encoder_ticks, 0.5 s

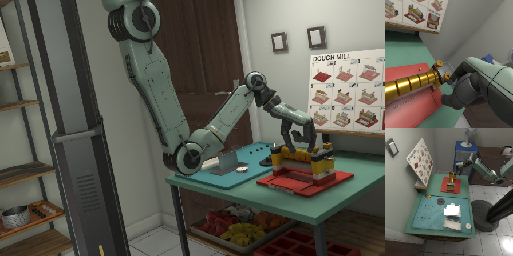R joints -22 5 119 -30 -99 43, 546 86 911, 0 0 -100, 84 -55 0, 19, tips 20 30 148, 20 85 150, 8 53 89, -13 48 80. Torso joints 666. Base. Camera 0 -1158 1300, 16 97 -20, 97 -19 -16
1802,2109,3400,1703,917,2539,19,20,30,148,20,85,150,8,53,89,-13,48,80,666,0,0,2048

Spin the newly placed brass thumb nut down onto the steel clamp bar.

1833,2145,3355,1750,963,2480,17,20,31,148,20,81,149,8,52,89,-13,48,80,666,0,0,2049
